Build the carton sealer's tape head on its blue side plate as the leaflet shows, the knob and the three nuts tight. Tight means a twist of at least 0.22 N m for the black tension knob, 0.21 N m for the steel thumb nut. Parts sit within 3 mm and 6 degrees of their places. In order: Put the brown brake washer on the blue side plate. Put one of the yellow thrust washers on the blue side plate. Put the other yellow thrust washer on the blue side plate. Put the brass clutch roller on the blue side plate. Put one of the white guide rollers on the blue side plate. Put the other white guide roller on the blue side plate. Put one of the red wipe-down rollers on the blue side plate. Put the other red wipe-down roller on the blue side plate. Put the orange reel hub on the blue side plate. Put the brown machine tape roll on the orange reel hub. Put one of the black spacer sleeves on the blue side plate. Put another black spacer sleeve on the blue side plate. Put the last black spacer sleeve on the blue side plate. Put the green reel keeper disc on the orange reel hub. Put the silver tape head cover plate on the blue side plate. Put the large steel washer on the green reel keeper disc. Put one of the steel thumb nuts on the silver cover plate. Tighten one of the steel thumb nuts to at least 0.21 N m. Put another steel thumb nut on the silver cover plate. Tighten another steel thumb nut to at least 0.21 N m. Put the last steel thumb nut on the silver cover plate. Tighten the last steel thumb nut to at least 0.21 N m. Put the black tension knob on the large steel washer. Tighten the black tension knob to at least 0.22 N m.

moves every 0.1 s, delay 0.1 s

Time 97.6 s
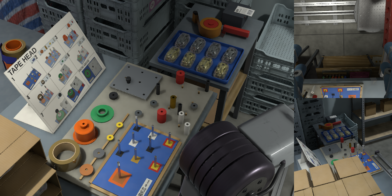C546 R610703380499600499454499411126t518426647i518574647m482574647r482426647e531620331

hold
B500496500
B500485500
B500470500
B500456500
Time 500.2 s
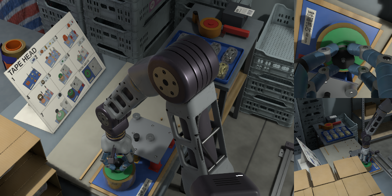C546 R478762430501600500402501520012t519486646i518514646m482515646r482486646e519624390

R500500500500554501500
R499500500500554500500
R500500500500554500500
R500500500500555501500
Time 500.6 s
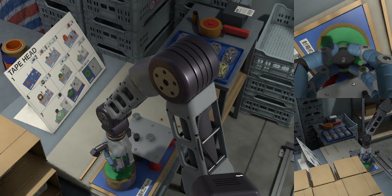C546 R478762430500600500443500582012t519486646i518515646m482515646r482487646e519624390

R500500500500555501500
R500500500500554501500
R500500500500554500500
R500500500500554500500
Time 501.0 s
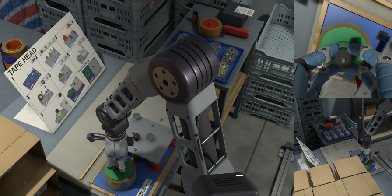C546 R478762430500600500517500599012t519486646i518515646m482515646r482487646e519623390

R500500500499554501500
R500500500500554501500
R500500500500555500500
R500500500500554500500
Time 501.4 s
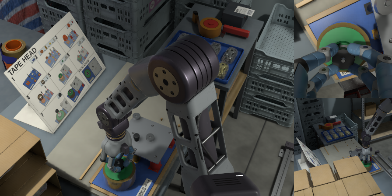C546 R478762430500600500575500566012t519486646i518515646m482515646r482487646e519624390

R500500500500554501500
R501500500500554501500
R501500500499551500500
R500500500499533500500
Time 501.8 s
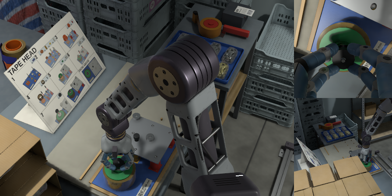C546 R478762430500600500599501485012t519486646i518514646m482515646r482487646e519623390

R500500500500513500500
hold
hold
Rt499508497i501490496m501489496r501510496
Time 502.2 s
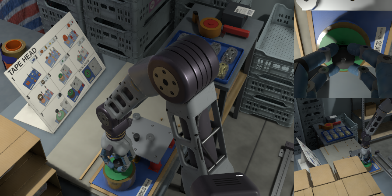C546 R478762431500600500591500458012t519486646i518515646m482515646r482487646e519624390

R500500499500498500500t500503499i500497499m500496499r500503499
R500500499500494500500t500499500i500501500m500501500r500499500
R500500500500488499500
R500500500500472499500t500499500m500501500
R500500500500457500500t500499500i500501500m500501500r500500499
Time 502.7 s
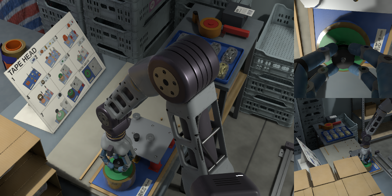C546 R478762430500600500594500465016t519485647i518516646m482516646r482484646e519624390

R500499500500449500500t500497500i500502500m500503500r500498500
R500499500501447500500t499493500i500505500m500507500r500495500
R500499500501446500500t499493500i500506500m500508500r500494500
R500500500500446500500t499494500i500505500
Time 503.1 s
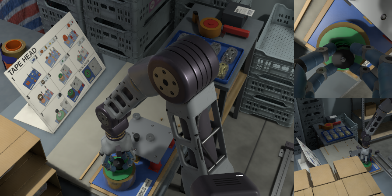C546 R478762430500600500595500531022t519481647i518520646m482519646r482481646e519623390

R500500500500447499500t500499500i500502500m500501500r500498500
R500500500500447500500t500501500i500499500
R500500500500447500500m500498500r500501500
R500500500500450500500
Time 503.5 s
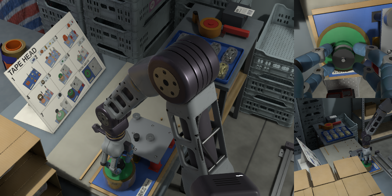C546 R478761430500600500547500588031t518477647i518524646m482524646r482477646e519623390

R500500500500468500500
R500500500500487500500
hold
hold
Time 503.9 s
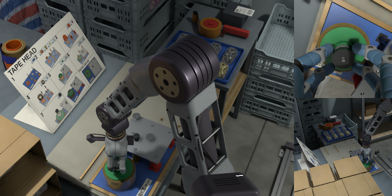C546 R478761430500600500501500600028t518478647i518522646m482522646r482478646e519623390

R500500500500502500500t500502500i500499500m500499500r500501500
R500500500500503500500t500505500i500496500m500496500r500504500
R500500500500504500500t500505500
R500500500500506500500t500505500i500496500m500496500r500504500
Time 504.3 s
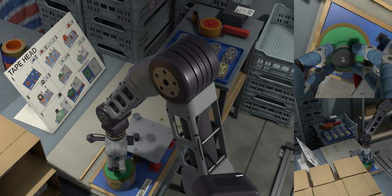C546 R478761430500600500502500600027t518479647i518522646m482522646r482478646e519623390

R500500500500513500500t500505500i500496500m500496500r500504500
R500500500500521500500t500505500i500496500m500496500r500504500
R500500500500533500500t500501500i500496500m500495500r500504500
R500500500500543500500i500501500m500501500r500504500
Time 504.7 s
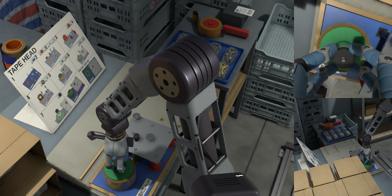C546 R478761430500600500521500598016t518485647i518517646m482518647r482484646e519623390

R500500500500549500500t500505498i500496499m500495498r500504499
R500500500500550500500t500510496i500491496m500489495r500509496
R500500500500550501500i500490496
R501500500500549501500m500489496
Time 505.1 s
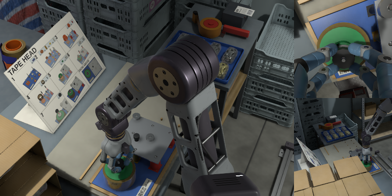C546 R478761430500600500576500565015t518485647i518516646m482517646r482486646e519623390

R501500500500549500500i500491497
R501500500499550500500t500509497i500491497r500508497
R500499500499550500500t500511496i500490496m500488496r500509496
R500499500500547500500t500512495i500489496m500486495r500511496
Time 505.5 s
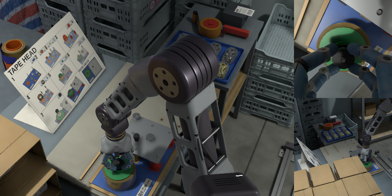C546 R478762430500600500600500501014t519485647i518515646m482516646r482486646e519623390

R500500500500498500500t500513495i500488496m500485495
Ri500489496
Ri500488495r500512495
Rt499510496i500487495m500488495
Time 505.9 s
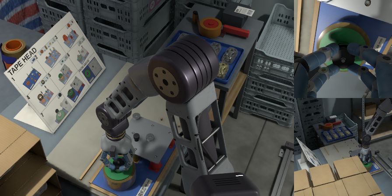C546 R478762430500600500599500485011t520487646i518515646m482514646r482486646e519624390

hold
hold
R500500500500504500500
R500500500500510500500
R500500500500514500500t498509496i501488495m501489495r501511495
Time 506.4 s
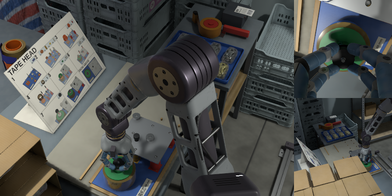C546 R478762430500600500599500484011t520487646i518515646m482514646r482487646e519624390

R500500500500515500500m501488495
R500500500500511500500t499511495i501488495m501486494
R500499500500506500500r501510496
Rm501485494r501510496
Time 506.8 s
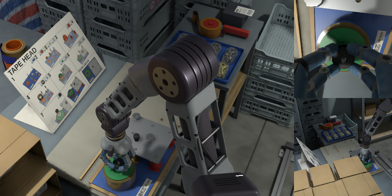C546 R478762431500600500594500466012t519485647i518514645m482516646r482488645e519624390

Rr501510496
hold
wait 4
R500499500500496500500t499508498i501493498m501490497r501506498
R500499500500490500500t500502499i500498499m500498499r500502499
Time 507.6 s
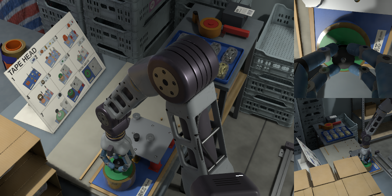C546 R478762431500600500594500465012t519486647i518514645m482516646r482488645e519624390

R500499500500487500500t500499500i500501500m500501500r500499500
R500499500500487500500
R500499500500490500500t500498500m500501500
R500500500500493500500i500500499m500501500r500500499
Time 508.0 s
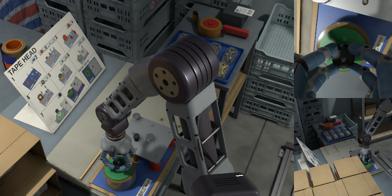C546 R478761431500600500598500481016t519485647i518516646m482517646r482485646e519623390

R500500500500496500500t500496500i500502499m500504500r500498499
Rt500494500i500505500m500507500r500494500
Ri500506500m500505500r500493500
Rt499497500r500495501
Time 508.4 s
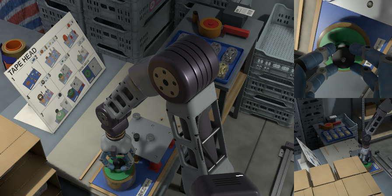C546 R478761431500600500599500488020t519482647i518518646m482519646r482484645e519623390

Ri500501501m500499501
hold
Rm500499500
R500501500
hold
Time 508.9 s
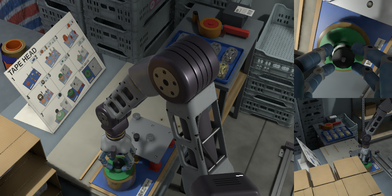C546 R478761431500600500599500488028t518478647i518522647m482522647r482478646e519623390

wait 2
Rt500497500i500504500m500503500r500497500
R500499500t500493500i500507500m500507500r500494500
Rt500490500i500510500m500510500r500490500
R500499500i500509500m500509500
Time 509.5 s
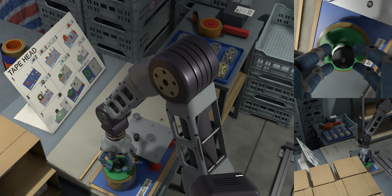C546 R478761431500600500599500488036t518473647i518526647m482526647r482474646e519624390

R500499500
hold
R500499500i500501500r500499500
R500499500
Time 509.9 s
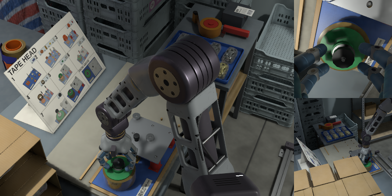C546 R478761430500600500599500488050t518467647i518533647m482533647r482468646e519623390

R500496500
R500492500
R500483500
R500475500
